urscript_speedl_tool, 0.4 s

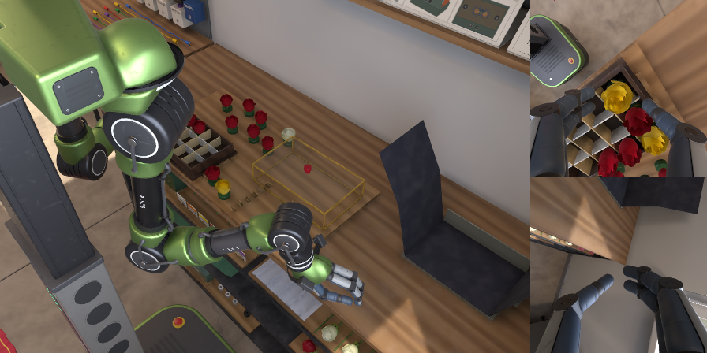R 154 917 547, 76 62 -20, 60 -79 -16, 13, tips 0 -15 146, 12 14 146, -12 14 147. L -423 1077 1353, 0 100 1, -1 -1 100, 65, tips 0 42 146, 12 -41 147, -12 -41 147. Base. Camera 1164, -2 71 70, 100 3 0

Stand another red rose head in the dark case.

speedl(in_tool([0.000, 0.000, 0.000, 0.00, 0.00, 0.00]), a=5) # right
rq_move(230) # right
set_thumb([0.000, 0.000, 0.000]) # right
set_index([0.000, 0.000, 0.000]) # right
set_middle([0.000, 0.000, 0.000]) # right
speedl(in_tool([-0.134, 0.089, -0.069, 0.00, 0.00, 0.00]), a=5) # left
rq_move(122) # left
set_thumb([0.000, 0.000, 0.000]) # left
set_index([0.000, 0.000, 0.000]) # left
set_middle([0.000, 0.000, 0.000]) # left
set_base([0.000, 0.000, 0.000])
